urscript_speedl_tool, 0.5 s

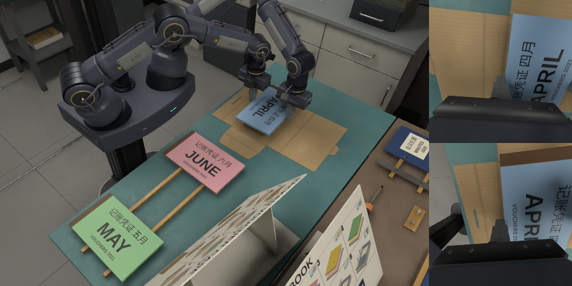R 143 852 1011, -1 100 1, 78 1 -63, 0. L 270 850 909, 0 100 -1, -78 1 63, 0. Base. Camera 902, 0 74 67, 100 0 0

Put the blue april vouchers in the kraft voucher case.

speedl(in_tool([-0.005, 0.000, 0.073, 0.01, -0.01, 0.03]), a=5) # right
rq_move(255) # right
speedl(in_tool([0.008, 0.001, 0.072, 0.00, 0.00, 0.02]), a=5) # left
rq_move(255) # left
set_base([0.000, 0.000, 0.000])
